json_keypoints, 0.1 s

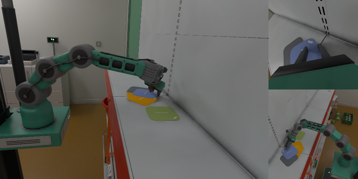R 710 102 1075, 31 66 -69, 73 -63 -27, 45. Camera 368 -813 1417, 21 92 -33, 98 -20 6
{"arm": {"points": [672.8, 23.0, 1157.4, 686.0, 122.1, 1083.5, 733.7, 81.4, 1066.1]}}

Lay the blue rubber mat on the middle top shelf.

{"arm": {"points": [667.9, 28.8, 1160.3, 684.6, 124.8, 1085.1, 724.7, 90.5, 1070.3]}}
